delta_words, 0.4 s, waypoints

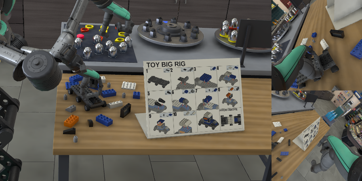R -19 552 1466, 0 100 0, 92 0 40, 36, tips 15 12 112, 15 82 114, 6 43 74, -10 40 66, -21 39 59. L -112 919 1718, 2 100 -3, -84 0 -55, 38, tips 14 -10 124, 14 -82 125, 7 -44 63, -10 -43 56, -22 -42 51. Base. Camera 969, 4 46 89, 100 -8 0

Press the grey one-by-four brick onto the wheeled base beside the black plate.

R right 1 tipaway 0 open 1t500500500i500500499m500500499r500500500l500500500 L left 1 away 1 tipaway 1 open 2t500501500i500498500m500500500r500501500l501500500 B500500500
